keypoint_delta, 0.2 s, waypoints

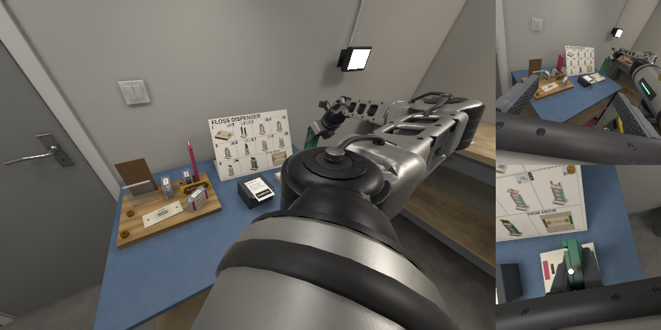R 278 353 658, -23 85 48, 90 0 44, 14. L -406 62 -175, 34 16 93, 94 -7 -33, 110. Base. Head -66 37. Camera 558, 0 60 80, 100 0 0

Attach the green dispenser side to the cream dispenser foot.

R500504500513500506488500494 L500500500 B500500500 E501500
